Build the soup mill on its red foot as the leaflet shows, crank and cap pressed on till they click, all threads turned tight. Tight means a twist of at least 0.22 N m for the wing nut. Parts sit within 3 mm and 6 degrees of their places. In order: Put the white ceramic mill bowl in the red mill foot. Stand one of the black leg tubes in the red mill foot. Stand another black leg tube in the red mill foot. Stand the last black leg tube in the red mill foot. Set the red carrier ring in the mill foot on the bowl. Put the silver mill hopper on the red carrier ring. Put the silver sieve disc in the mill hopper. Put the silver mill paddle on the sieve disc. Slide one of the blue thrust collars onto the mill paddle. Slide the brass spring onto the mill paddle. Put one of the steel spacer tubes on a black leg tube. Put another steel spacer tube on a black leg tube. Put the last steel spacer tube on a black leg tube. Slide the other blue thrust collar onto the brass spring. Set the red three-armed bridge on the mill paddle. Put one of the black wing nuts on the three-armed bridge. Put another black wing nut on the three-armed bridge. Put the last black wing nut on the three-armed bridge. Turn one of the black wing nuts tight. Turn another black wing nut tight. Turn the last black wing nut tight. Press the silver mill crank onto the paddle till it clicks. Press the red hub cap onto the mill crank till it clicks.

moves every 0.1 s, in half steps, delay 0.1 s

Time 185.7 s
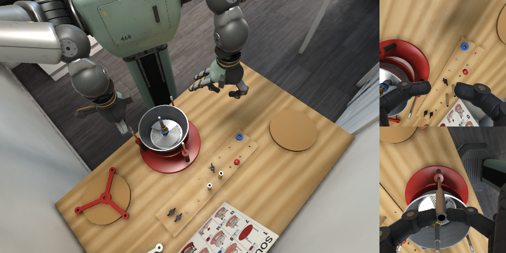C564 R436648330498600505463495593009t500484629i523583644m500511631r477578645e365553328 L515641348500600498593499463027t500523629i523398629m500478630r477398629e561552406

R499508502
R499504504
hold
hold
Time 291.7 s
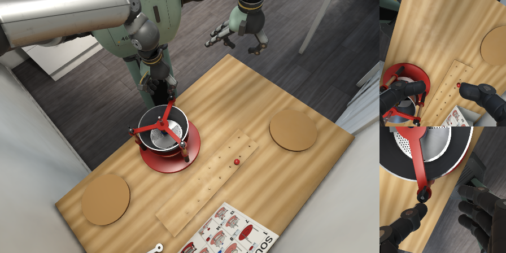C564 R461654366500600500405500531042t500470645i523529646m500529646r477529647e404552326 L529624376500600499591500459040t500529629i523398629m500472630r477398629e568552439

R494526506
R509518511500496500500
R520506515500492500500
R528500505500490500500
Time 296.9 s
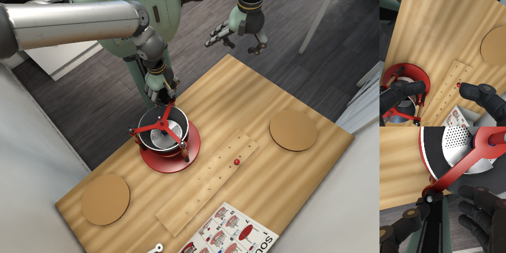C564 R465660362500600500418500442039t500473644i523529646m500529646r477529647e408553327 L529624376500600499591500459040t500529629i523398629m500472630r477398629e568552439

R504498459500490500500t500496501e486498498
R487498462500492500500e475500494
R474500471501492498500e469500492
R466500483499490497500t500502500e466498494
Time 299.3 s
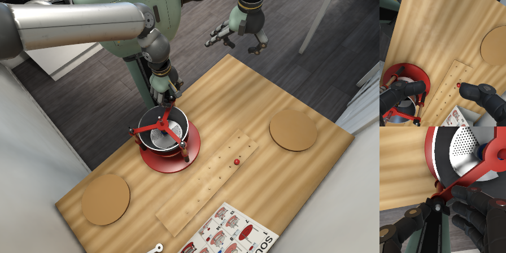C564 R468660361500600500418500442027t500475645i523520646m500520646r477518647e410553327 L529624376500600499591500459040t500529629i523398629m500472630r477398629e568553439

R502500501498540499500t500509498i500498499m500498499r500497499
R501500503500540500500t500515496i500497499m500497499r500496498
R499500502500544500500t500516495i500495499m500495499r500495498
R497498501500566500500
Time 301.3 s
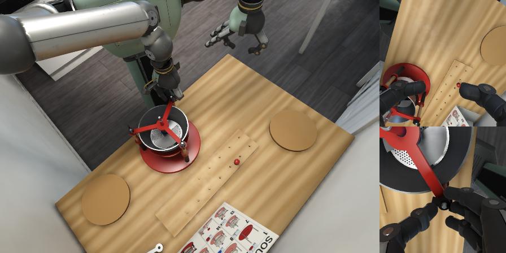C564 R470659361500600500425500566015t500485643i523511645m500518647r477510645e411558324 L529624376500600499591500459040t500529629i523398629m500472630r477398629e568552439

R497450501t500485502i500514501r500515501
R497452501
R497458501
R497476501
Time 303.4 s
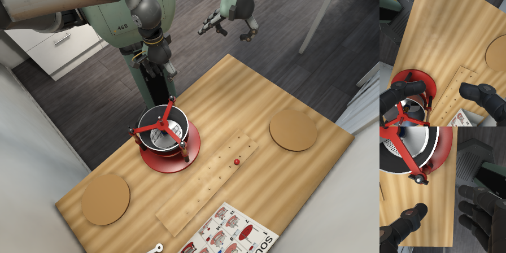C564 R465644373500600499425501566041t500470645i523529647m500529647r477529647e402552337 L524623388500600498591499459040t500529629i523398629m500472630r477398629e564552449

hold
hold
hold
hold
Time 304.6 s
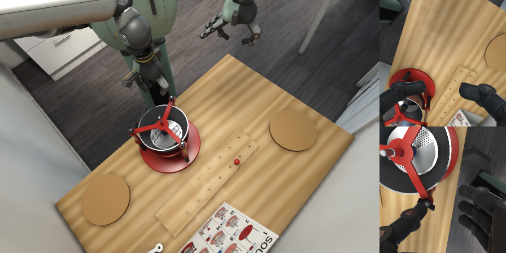C564 R457647359500600500417500555041t500470645i523529647m500529647r477529647e389554333 L525624385500600499591500459040t500529629i523398629m500472630r477398629e564552449

R438512426500474500500e423510499
R438510426500474500500e428492515
R438508430498474499500e434496515
R441510435498476499500e443508507
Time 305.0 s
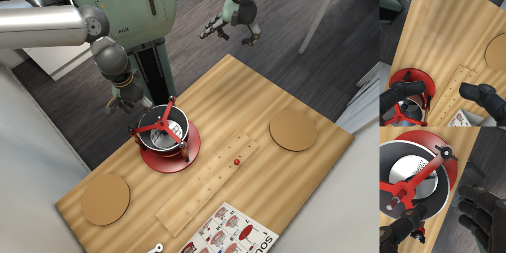C564 R441650340500600501406500535041t500470645i523529647m500529647r477529647e368556333 L525624385500600499591500459040t500529629i523398629m500472630r477398629e564553449

R452508447499480502500
R466506462499486502500
R483502482500492500500
hold
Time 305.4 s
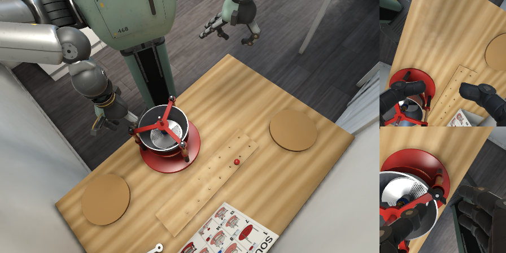C564 R432652329500600501403500523041t500470645i523529647m500529647r477529647e361558334 L525624385500600499591500459040t500529629i523398629m500472630r477398629e564552449

hold
hold
hold
hold
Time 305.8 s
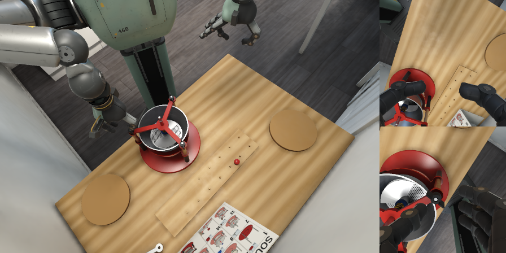C564 R432652329500600501402500522041t500470645i523529647m500529647r477529647e361558334 L525624385500600499591500459040t500529629i523398629m500472630r477398629e564552449

hold
R501498503
hold
hold
hold
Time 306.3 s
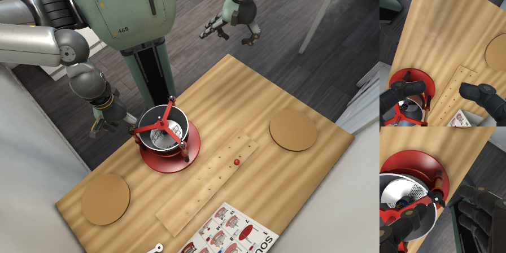C564 R433652329500600501403500522041t500470645i523529647m500529647r477529647e361558334 L525624385500600499591500459040t500529629i523398629m500472630r477398629e564552449

R495510517498500499500
R493522529
R495530523
R497530510500502500500
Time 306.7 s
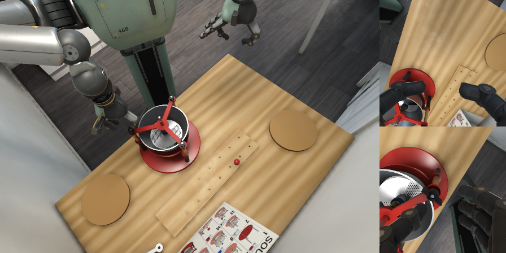C564 R432655333500600500402500522041t500470645i523529647m500529647r477529647e361559333 L525624385500600499591500459040t500529629i523398629m500472630r477398629e564552449

R501520490500504500500
R504506474500506500500
R493500470500506500500
R478500476500506500500
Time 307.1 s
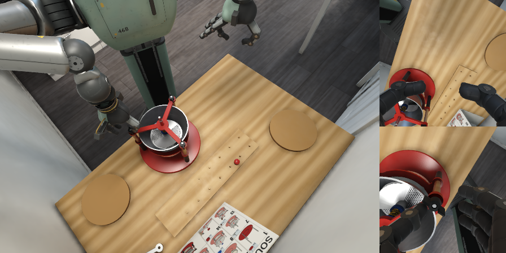C564 R433659330500600500403500525041t500470645i523529647m500529647r477529647e362562331 L525624385500600499591500459040t500529629i523398629m500472630r477398629e564552449

R466498487500506500500
R461498498498508499500
R462500513498508499500e469500513
R469500526500506500500
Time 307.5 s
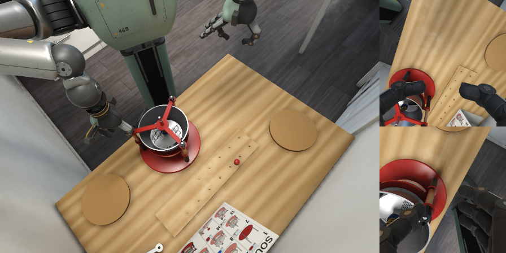C564 R426659327500600500405500530044t500467645i523529647m500529647r477529647e356563332 L525624385500600499591500459040t500529629i523398629m500472630r477398629e565552449

R484498537500506500500t500503500
R499498542500506500500t500504500
R513498538500506500500
R526500529502506501500
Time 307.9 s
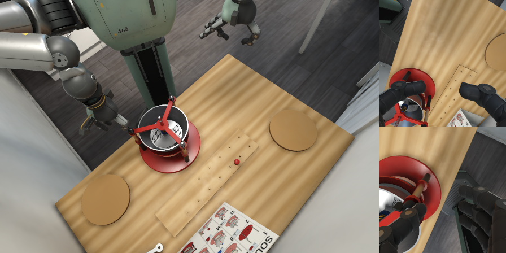C564 R424659334500600499406500535042t500469645i523529647m500529647r477529647e353563334 L525624385500600499591500459040t500529629i523398629m500472630r477398629e564552449

R537500516502506501500
R539500502500506500500
R533500487500506500500t500498500
R523498474500506500500t500496500
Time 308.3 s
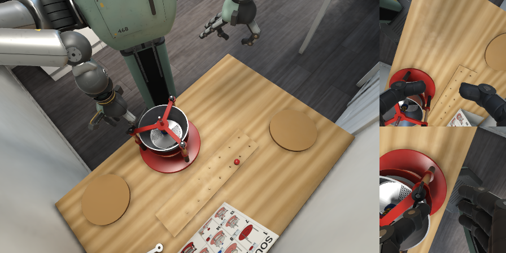C564 R431659337500600500408500540038t500474644i523529647m500529647r477529647e360561332 L525624385500600499591499459040t500529629i523398629m500472630r477398629e564552449

R508498467500506500500t500495501
R492500466500506500500t500494501e496502501
R477500472498506499500e481500507
R466500481498506499500t500496500
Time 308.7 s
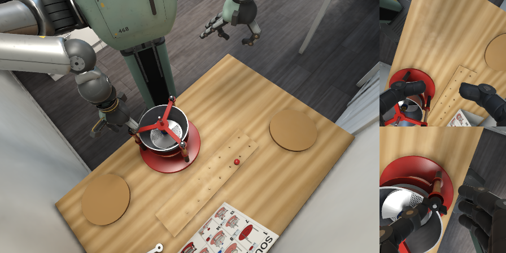C564 R433659330500600500410500544042t500470645i523529647m500529647r477529647e363562331 L525624385500600499591500459040t500529629i523398629m500472630r477398629e564552449

R459500497500508500500
R461500511500508500500
R469500526500508500500t500502500
R482498536500506500500t500504500
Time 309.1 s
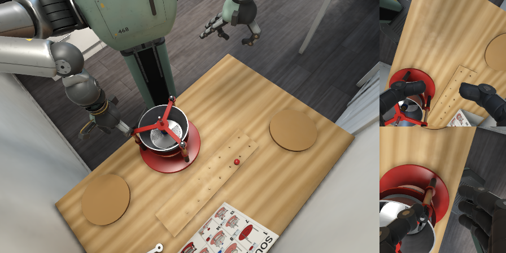C564 R425659330500600500412500548047t500464645i523529647m500529647r477529647e355563333 L525624385500600499591500459040t500529629i523398629m500472630r477398629e564553449

R497498541499506502500t500505500
R513498540500506500500t500506499
R528500532500504500500
R538500520500506500500t500503499
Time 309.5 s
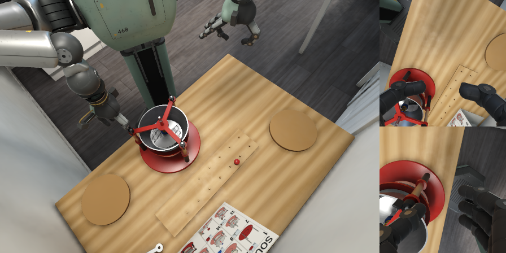C564 R426659338500600499415500553041t500470645i523529647m500529647r477529647e357562333 L524624385500600499591499459040t500529629i523398629m500472630r477398629e564553449

R539500502500506500500t500501500
R536500486500506500500
R525500474500506500500t500498501e527496494
R510500468501506498500t500496501e509498499
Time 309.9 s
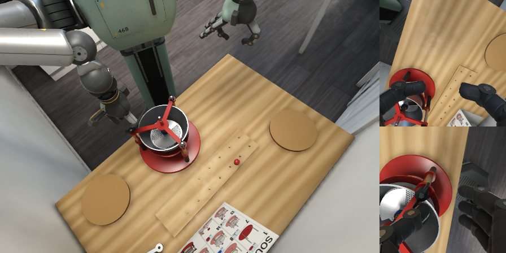C564 R434659336499600500418500557037t500474644i523529647m500529647r477529647e364561331 L525624385500600499591500459040t500529629i523398629m500472630r477398629e564552449

R492498466501506498500t500495501
R478498470500506500500t500494501
R466500481500506500500t500495501
R461500496500508500500
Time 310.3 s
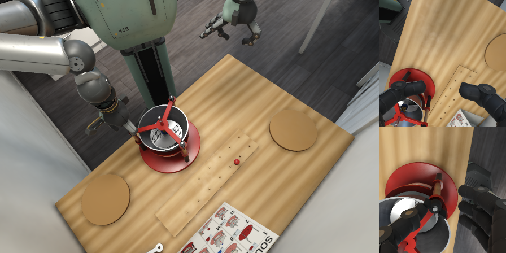C564 R431659330500600500421500561043t500468645i523529647m500529647r477529647e360562331 L525624385500600499591500459040t500529629i523398629m500472630r477398629e564552449

R462500513500508500500
R469500526500506500500t500501500
R481498534500506500500t500503500
R496498539499506502500
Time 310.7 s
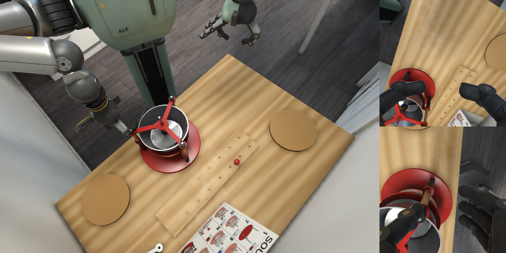C564 R425659333500600500424500565047t500464646i523529647m500529647r477529647e354563333 L525624385500600499591500459040t500529629i523398629m500472630r477398629e564552449

R513500538499506502500t500505499
R527500534500506500500t500506499
R538498520501506498500t500505499
R542498505501504498500e542490492
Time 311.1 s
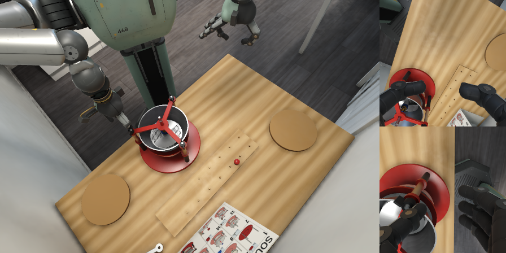C564 R428659339499600500427500569041t500470645i523529647m500529647r477529647e358562332 L525624385500600499591499459040t500529629i523398629m500472630r477398629e564552449

R535500488500504500500
R527500475500506500500t500498500
R512500468500508500500
R496500465500506500500t500495501
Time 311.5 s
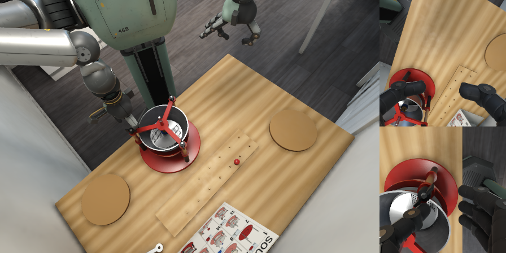C564 R435659336500600500430500572037t500474644i523529647m500529647r477529647e365561331 L525624385500600499591500459040t500529629i523398629m500472630r477398629e564552449

R478500470500506500500t500494501
R467500479500506500500t500494501
R461500496500508500500t500495501
R461500511500508500500
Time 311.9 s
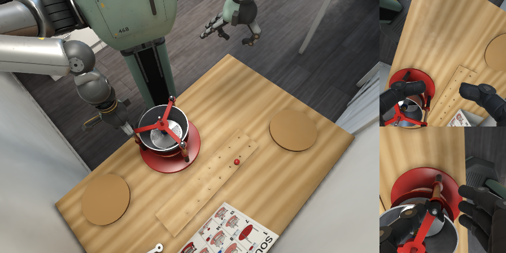C564 R430660331500600500434499575044t500467645i523529647m500529647r477529647e360563331 L525624385500600499591500459040t500529629i523398629m500472630r477398629e564553449

R469498526500506500500
R480498536500506500500t500502500
R496500539500506500500t500504500e503492503
R511500537500506500500t500506499
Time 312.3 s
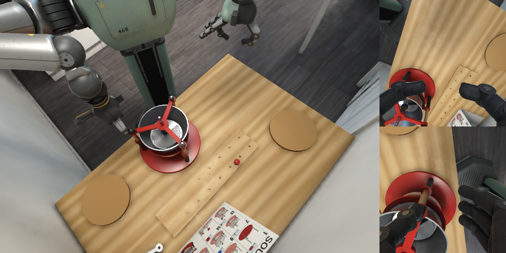C564 R426660336500600500438500579047t500464646i523529647m500529647r477529647e356563333 L525624385500600499591500459040t500529629i523398629m500472630r477398629e564552449

R526498531500506500500t500506499
R539498523500506500500t500505499
R541498504500506500500
R539500489500506500500t500501500
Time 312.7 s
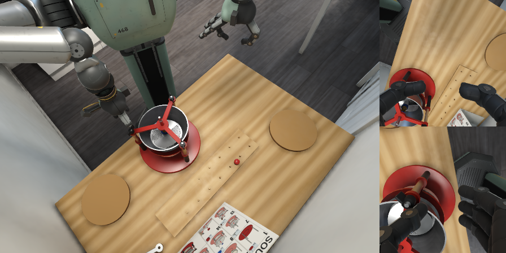C564 R431660341499600500442500582040t500471645i523529647m500529647r477529647e361561332 L525624385500600499591499459040t500529629i523398629m500472630r477398629e564552449

R527500475501506498500
R513500466501504498500t500497501
R494500467500506500500t500496501
R481500475500506500500t500495501
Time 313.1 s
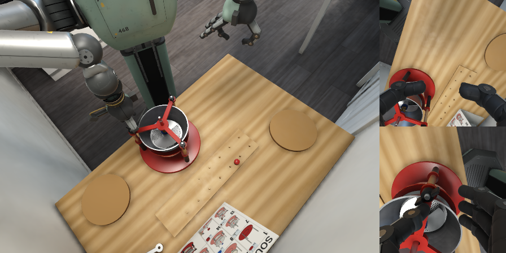C564 R436660334500600500446500584038t500473644i523529647m500529647r477529647e366562330 L525624385500600499591500459040t500529629i523398629m500472630r477398629e564552449

R483500486t500495501
R489500494t500495501
hold
Rt500497500
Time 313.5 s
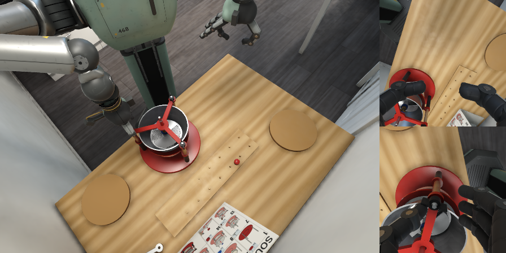C564 R434660332500600500447500585042t500469645i523529647m500529647r477529647e364563330 L525624385500600499591500459040t500529629i523398629m500472630r477398629e564552449

R494500500499504502500t500501500i500498500m500498500r500498500
R494500498498516499500t500506500i500495500m500495500r500495500
R495500496498528499500t500510500i500492500m500491500r500491500e499498502
R495500496500534500500t500513500i500490500m500489500r500489500
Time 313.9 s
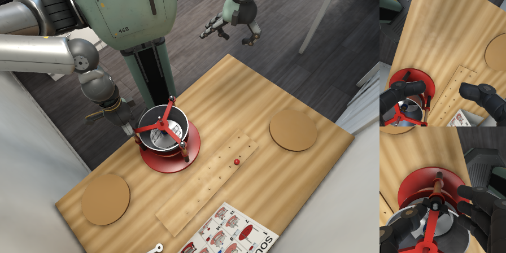C564 R434660332500600500456500590035t500472645i523525647m500525647r477525647e364563330 L525624385500600499591500459040t500529629i523398629m500472630r477398629e564553449

R494498498500536500500t500503499i500499500m500499500r500499500
R494500498499538502500t500505497i500500499m500500499r500500499
R494500498499538502500t500509496i500499499m500499499r500499499
R494500498500538500500t500512495i500496498m500496498r500496498
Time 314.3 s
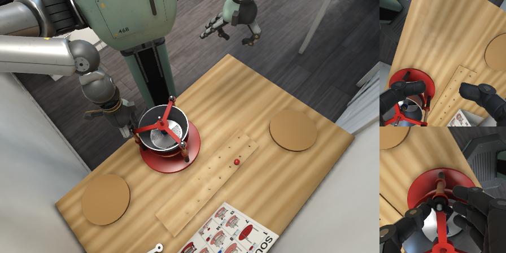C564 R435660330500600499482500598027t500476644i523522646m500521646r477521646e365563329 L525624385500600499591500459040t500529629i523398629m500472630r477398629e564553449

R494500498500538500500t500512496i500494499m500495499r500494499
R494498498500540500500t500511497m500496499
R496498501499544502500m500496500e509498499
R495498503499566502500t500509498i500497500m500495499r500497500
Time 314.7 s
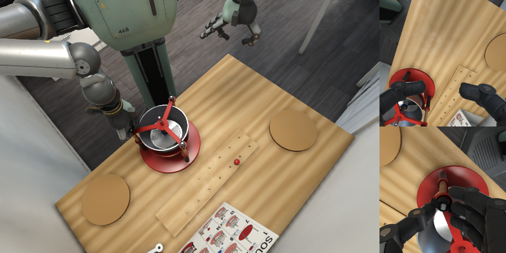C564 R436660329500600500511500599020t500482643i523516645m500519646r477515645e365564329 L525624385500600499591500459040t500529629i523398629m500472630r477398629e564553449

R495498503500590500500i500497500m500493499
R495498503500602500500t500510497r500498500e501496503
R496498505500600500500i500497499m500492498r500498499e506482508
R496498505500582500500t500510497m500491498r500498500
